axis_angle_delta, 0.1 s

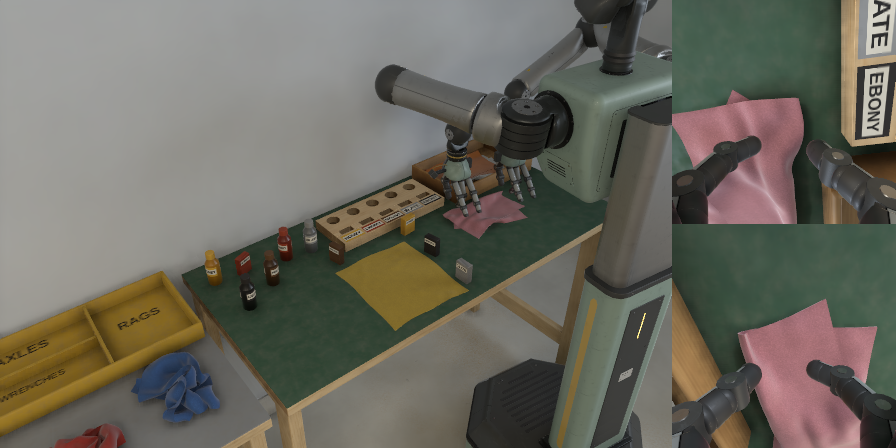R 428 -72 69, 0 1 -100, -100 7 0, 35, tips 0 -27 145, 23 102 129, 0 26 146, -23 101 130. L 448 121 70, 1 0 -100, 100 -6 1, 36, tips 0 28 145, 23 -103 129, 0 -26 147, -23 -102 129. Base. Camera -824 1104 1083, 75 -34 -57, -45 -89 -6

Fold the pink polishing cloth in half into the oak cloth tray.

right position: -0.4 -0.4 1.2; rotation: 0.00 0.02 1.00 3.0; gripper: 3.5; thumb: 0.0 0.0 0.0; index: 0.0 0.0 0.0; middle: 0.0 0.0 0.0; ring: 0.0 0.2 -0.1
left position: -1.5 -0.1 1.1; rotation: 0.00 0.03 1.00 2.0; thumb: 0.0 0.0 0.0; index: 0.0 0.0 0.1; middle: 0.0 0.0 0.0; ring: 0.0 0.1 0.1
base: 0.0 0.0 0.0
